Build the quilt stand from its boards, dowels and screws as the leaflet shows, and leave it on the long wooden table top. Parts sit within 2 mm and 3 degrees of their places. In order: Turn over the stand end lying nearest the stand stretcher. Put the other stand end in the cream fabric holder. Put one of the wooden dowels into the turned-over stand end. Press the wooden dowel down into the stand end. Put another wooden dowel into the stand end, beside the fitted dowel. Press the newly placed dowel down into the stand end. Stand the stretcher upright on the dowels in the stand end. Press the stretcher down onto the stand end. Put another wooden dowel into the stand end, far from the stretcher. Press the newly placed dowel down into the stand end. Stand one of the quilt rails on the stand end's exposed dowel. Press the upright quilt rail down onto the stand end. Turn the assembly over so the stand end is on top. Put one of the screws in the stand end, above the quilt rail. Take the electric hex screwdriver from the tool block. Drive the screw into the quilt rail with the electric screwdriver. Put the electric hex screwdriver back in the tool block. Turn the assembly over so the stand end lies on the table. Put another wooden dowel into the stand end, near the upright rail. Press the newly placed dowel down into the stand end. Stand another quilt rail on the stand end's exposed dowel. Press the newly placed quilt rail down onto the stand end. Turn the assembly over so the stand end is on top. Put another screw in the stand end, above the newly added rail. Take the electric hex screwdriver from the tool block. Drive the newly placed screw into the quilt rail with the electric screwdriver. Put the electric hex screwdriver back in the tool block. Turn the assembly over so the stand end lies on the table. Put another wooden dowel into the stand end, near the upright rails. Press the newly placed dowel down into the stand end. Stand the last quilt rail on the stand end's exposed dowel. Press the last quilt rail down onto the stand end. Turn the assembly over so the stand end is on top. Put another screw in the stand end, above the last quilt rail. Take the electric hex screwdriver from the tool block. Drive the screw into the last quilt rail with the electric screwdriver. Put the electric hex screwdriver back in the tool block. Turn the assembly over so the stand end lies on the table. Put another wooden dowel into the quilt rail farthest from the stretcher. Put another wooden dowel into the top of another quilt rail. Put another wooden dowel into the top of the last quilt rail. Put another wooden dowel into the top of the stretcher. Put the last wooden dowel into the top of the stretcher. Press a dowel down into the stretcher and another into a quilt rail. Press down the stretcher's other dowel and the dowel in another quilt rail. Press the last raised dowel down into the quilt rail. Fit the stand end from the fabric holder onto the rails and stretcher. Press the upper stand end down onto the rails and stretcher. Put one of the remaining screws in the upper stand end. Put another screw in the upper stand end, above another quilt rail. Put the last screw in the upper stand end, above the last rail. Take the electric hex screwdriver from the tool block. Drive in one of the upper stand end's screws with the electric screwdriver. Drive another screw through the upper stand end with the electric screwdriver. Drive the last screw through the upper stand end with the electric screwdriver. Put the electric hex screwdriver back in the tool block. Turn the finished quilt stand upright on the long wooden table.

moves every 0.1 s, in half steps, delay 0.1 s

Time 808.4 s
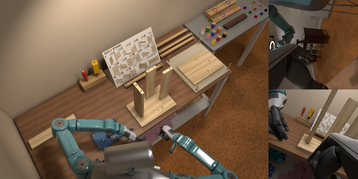C559 R540874391459590514459468586000t521544580i517547624m506543575e623843314 L500872394545580539422515561082t515500625i521404626m504402625e391819379

L431454558448482520500
L431456558448480520500
L429456560448480520500
L429458560450480522500
